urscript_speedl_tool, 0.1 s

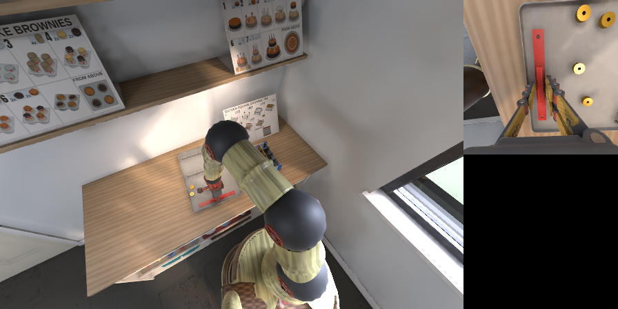R -87 1012 376, 1 100 -1, -38 1 93, 22. Base. Camera 1865, 0 83 56, 100 0 0

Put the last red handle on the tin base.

speedl(in_tool([0.000, 0.000, 0.000, 0.00, 0.00, 0.00]), a=5)
rq_move(242)
set_base([0.000, 0.000, 0.00])
